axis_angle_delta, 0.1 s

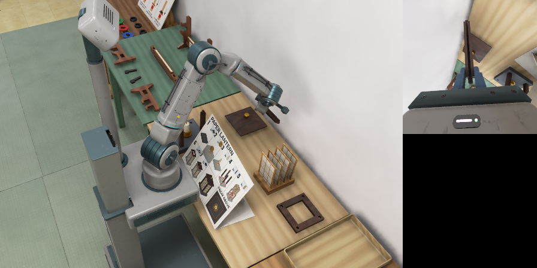R 607 110 303, 27 52 -81, -77 -39 -51, 19. Base. Camera -248 -878 1498, 32 59 -74, 89 -46 2

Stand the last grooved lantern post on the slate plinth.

position: -1.1 5.7 -0.5; rotation: 0.50 0.76 -0.42 6.6; gripper: 0.1
base: 0.0 0.0 0.0
